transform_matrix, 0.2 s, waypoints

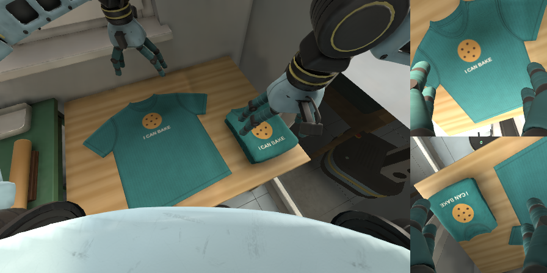R 317 -144 273, 0 0 -100, 0 100 0, 112, tips 19 -66 131, 19 66 131, -19 66 131, -19 -66 131. L 526 209 249, 0 0 -100, 0 -100 0, 112, tips 19 66 131, 19 -66 131, -19 -66 131, -19 66 131. Base. Camera 119 3 579, 47 1 -88, 3 -100 0
right matrix: -1.000 0.000 -0.002 0.317 0.000 1.000 0.000 -0.144 0.002 0.000 -1.000 0.273; gripper: 0.112; thumb: 0.019 -0.066 0.131; index: 0.019 0.066 0.131; middle: -0.019 0.066 0.131; ring: -0.019 -0.066 0.131
left matrix: 1.000 0.000 -0.003 0.526 0.000 -1.000 0.000 0.209 -0.003 0.000 -1.000 0.249; gripper: 0.112; thumb: 0.019 0.066 0.131; index: 0.019 -0.066 0.131; middle: -0.019 -0.066 0.131; ring: -0.019 0.066 0.131
base: 0.000 0.000 0.000

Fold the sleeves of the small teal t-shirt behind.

right matrix: -1.000 0.000 -0.001 0.317 0.000 1.000 0.000 -0.144 0.001 0.000 -1.000 0.273
left matrix: 1.000 0.000 -0.001 0.526 0.000 -1.000 0.000 0.209 -0.001 0.000 -1.000 0.249
base: 0.006 0.007 -0.044
